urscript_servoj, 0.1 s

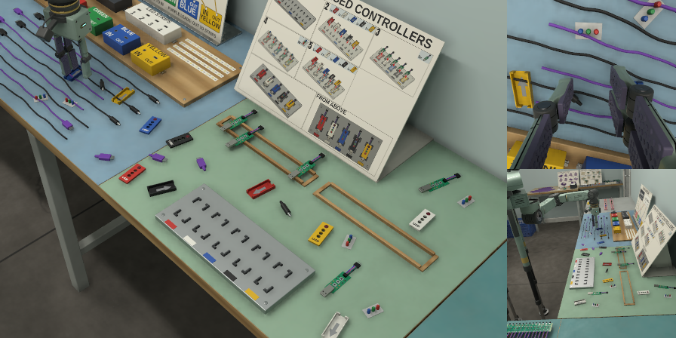R joints -56 93 82 108 84 97 135, 701 18 67, -1 -1 -100, 12 99 -1, 36. Torso joints 605. Base. Camera -350 -854 1006, 66 28 -69, 39 -92 0
servoj([-0.9806, 1.6266, 1.4321, 1.8768, 1.4639, 1.6863, 2.3553])
rq_move(178)
set_torso([0.605])
set_base([0.000, 0.000, 0.0000])

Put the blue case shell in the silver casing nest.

servoj([-0.9759, 1.6061, 1.4697, 1.7362, 1.5162, 1.6631, 2.5062])
